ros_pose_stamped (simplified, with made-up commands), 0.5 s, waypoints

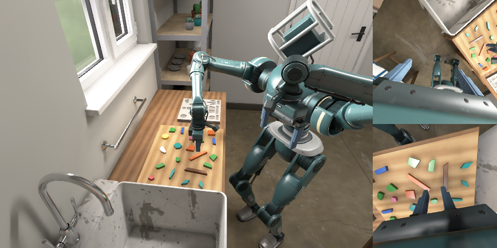R 460 -124 148, -1 0 -100, 54 84 -1, 30. L 381 240 451, 0 0 -100, 0 -100 0, 110. Base. Camera 867 614 887, -35 -74 -58, -90 44 -3
right_pose: {position: {x: 0.4602, y: -0.1235, z: 0.1476}, orientation: {x: -0.283, y: -0.959, z: 0.001, w: 0.006}}
right_gripper: {position: 0.0304}
left_pose: {position: {x: 0.3808, y: 0.2397, z: 0.4511}, orientation: {x: -1.000, y: -0.001, z: 0.000, w: 0.000}}
left_gripper: {position: 0.1100}
base: {forward: 0.0000, left: 0.0000, turn_left: 0.000}

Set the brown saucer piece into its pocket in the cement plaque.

right_pose: {position: {x: 0.4908, y: -0.1004, z: 0.0701}, orientation: {x: -0.366, y: -0.931, z: 0.002, w: 0.004}}
left_pose: {position: {x: 0.3807, y: 0.2394, z: 0.4513}, orientation: {x: -1.000, y: 0.000, z: 0.000, w: 0.000}}
